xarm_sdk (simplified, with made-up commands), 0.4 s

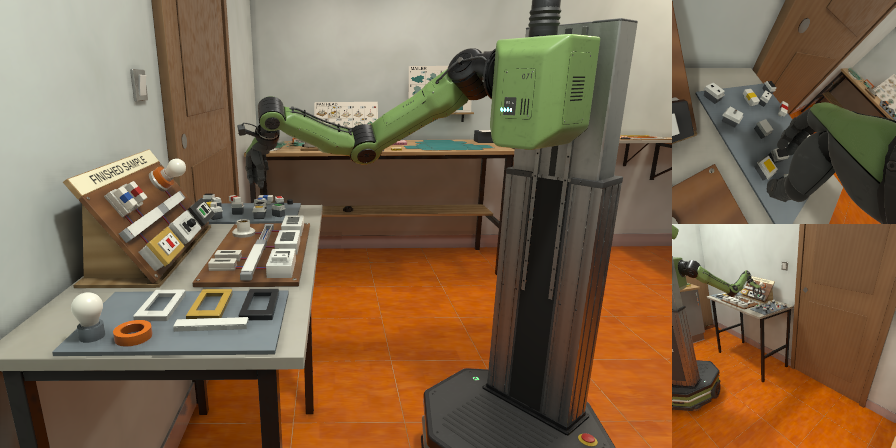R 478 -579 927, -1 -1 -100, -20 -98 1, 43, tips 15 18 124, 24 76 125, 7 76 125, -10 40 66. Base. Camera 1142 629 1200, -59 -75 -28, -79 62 -1
arm.set_servo_cartesian([478.5, -579.0, 927.0, 179.4, 0.5, -11.4])
arm.set_gripper_position(377)
arm.move_thumb(15.4, 18.0, 124.1)
arm.move_index(23.6, 75.6, 125.4)
arm.move_middle(6.8, 75.6, 125.3)
arm.move_ring(-10.0, 40.1, 65.7)
base.move(0.0, 0.0, 0.0)

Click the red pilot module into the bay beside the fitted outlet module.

arm.set_servo_cartesian([478.5, -578.7, 927.0, 179.5, 0.3, -11.3])
arm.set_gripper_position(375)
arm.move_thumb(15.5, 17.4, 124.1)
arm.move_index(23.9, 75.7, 125.4)
arm.move_middle(6.9, 75.7, 125.3)
arm.move_ring(-9.9, 40.3, 65.0)
base.move(13.8, -1.2, -10.3)
